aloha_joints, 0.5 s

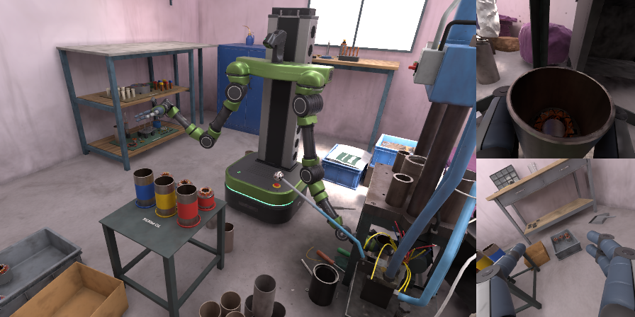R joints 68 22 109 101 -95 62, 480 -598 608, 99 -9 -14, -13 -94 -31, 95, tips 0 -57 146, 12 56 147, -12 56 147. L joints 69 10 45 -147 -35 -113, 132 777 137, -60 79 -10, 79 61 0, 29, tips 0 29 143, 12 -16 143, -12 -18 144. Torso joints 10. Base. Camera 1446 673 1119, -76 -48 -45, -55 83 4
[1.201, 0.179, 0.777, -2.562, -0.615, -1.968, 0.23, 0.000, 0.029, 0.143, 0.012, -0.016, 0.143, -0.012, -0.018, 0.144, 1.192, 0.384, 1.911, 1.765, -1.651, 1.078, 0.75, 0.000, -0.057, 0.146, 0.012, 0.056, 0.147, -0.012, 0.056, 0.147, 0.010, 0.000, 0.000, 0.000]

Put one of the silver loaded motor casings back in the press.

[1.204, 0.275, 0.550, -2.649, -0.710, -1.840, 0.11, 0.000, 0.014, 0.139, 0.012, -0.007, 0.140, -0.012, -0.007, 0.141, 1.192, 0.383, 1.909, 1.765, -1.652, 1.076, 0.76, 0.000, -0.057, 0.146, 0.012, 0.056, 0.147, -0.012, 0.056, 0.147, 0.010, 0.000, 0.000, 0.000]
